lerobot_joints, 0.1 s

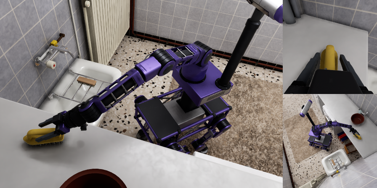R joints -18 62 -11 45 -48 32 72, 875 83 990, 80 -32 -51, -38 -93 -1, 58. Torso joints 59. Camera 781 666 1825, -34 -54 -77, -88 47 6
{"j1.pos": -17.8, "j2.pos": 61.9, "j3.pos": -10.9, "j4.pos": 45.1, "j5.pos": -48.3, "j6.pos": 31.9, "j7.pos": 72.1, "grip.pos": 72, "t1.pos": 58.8}

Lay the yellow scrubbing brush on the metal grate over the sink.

{"j1.pos": -17.8, "j2.pos": 61.8, "j3.pos": -10.9, "j4.pos": 45.2, "j5.pos": -48.3, "j6.pos": 31.9, "j7.pos": 72.0, "grip.pos": 22, "t1.pos": 58.8}
